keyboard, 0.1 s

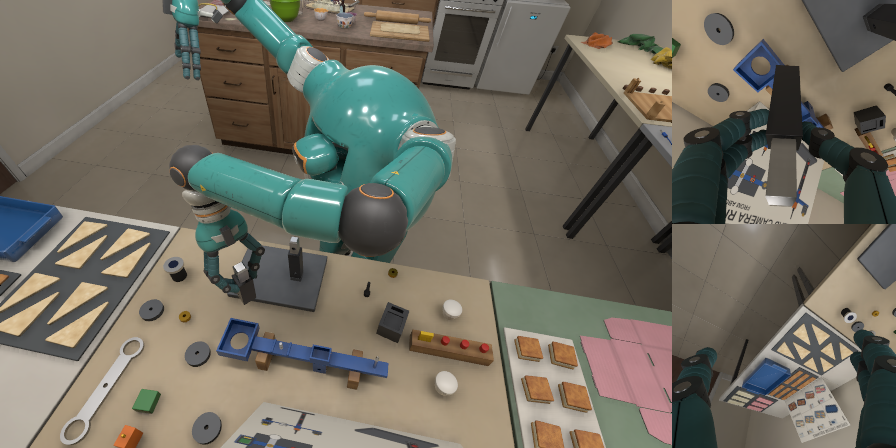R -368 351 878, -23 96 -13, 49 0 -87, 126, tips 0 -75 146, 12 74 147, -12 74 147. L -163 557 371, 21 95 -25, 79 -1 61, 24, tips 0 21 145, 12 -20 146, -12 -20 147. Base. Camera 805, 3 73 68, 100 -4 0

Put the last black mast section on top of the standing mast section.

L> d9 r9 w24 k1 q5 l1 x15
